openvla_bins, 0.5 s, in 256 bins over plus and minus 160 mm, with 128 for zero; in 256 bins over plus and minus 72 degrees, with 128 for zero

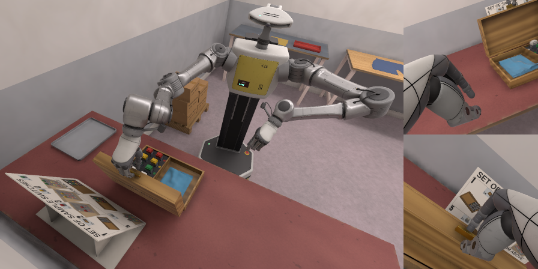R -239 128 651, -6 63 77, -42 69 -59, 7, tips 16 34 134, 17 68 136, 7 47 80, -11 44 71. L 229 55 884, -45 60 66, 40 -52 75, 7, tips 16 -34 134, 17 -68 135, 7 -47 80, -11 -43 71. Base. Camera 847, 10 -69 -71

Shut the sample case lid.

149 95 160 110 121 133 28 128 126 128 128 132 128 128 128 128 128 128 128 128 128 128 128 128 128 18 128 128 128 128 128 128 128 128 128 128 128 128 128 128 128
